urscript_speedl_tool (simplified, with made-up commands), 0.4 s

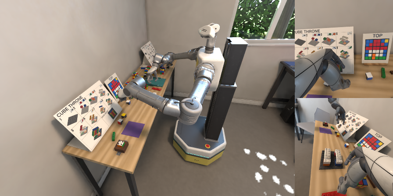R 17 604 1144, 11 98 -19, -84 -1 -55, 26, tips 15 21 122, 17 80 124, 6 46 80, -11 43 72. L -194 548 815, -1 87 50, 100 -1 4, 25, tips 14 -22 134, 16 -79 136, 7 -47 80, -11 -43 71. Base. Camera 711, -4 56 82, 100 7 0

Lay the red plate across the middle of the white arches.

right: speedl(in_tool([-0.025, -0.068, 0.006, 0.13, -0.21, -0.65]), a=5)
right: rq_move(190)
right: set_thumb([0.000, 0.000, 0.000])
right: set_index([0.000, 0.000, 0.000])
right: set_middle([0.000, 0.003, 0.000])
right: set_ring([0.000, 0.000, 0.000])
left: speedl(in_tool([0.000, 0.000, 0.000, 0.00, 0.00, 0.00]), a=5)
left: rq_move(193)
left: set_thumb([0.000, 0.000, 0.000])
left: set_index([0.000, 0.000, 0.000])
left: set_middle([0.000, 0.000, 0.000])
left: set_ring([0.000, 0.000, 0.000])
set_base([0.000, 0.000, 0.000])
